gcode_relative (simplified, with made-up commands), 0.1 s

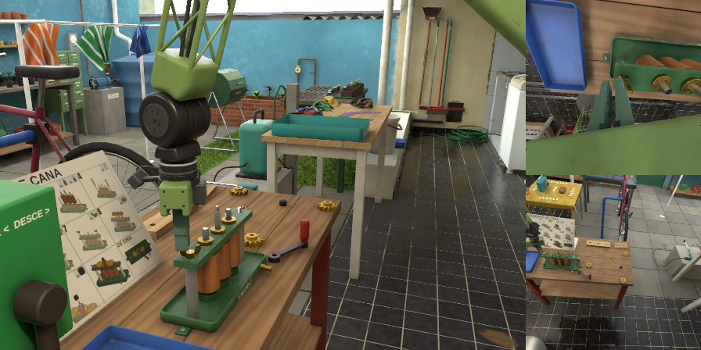R 762 -95 156, 0 0 -100, 41 -91 0, 8. Base. Camera 330 530 524, 39 -88 -29, -91 -40 0

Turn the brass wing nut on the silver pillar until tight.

G91 G1 X-0.8 Y-5.9 Z-1.0 A0.0 B0.0 C0.0 S20.5
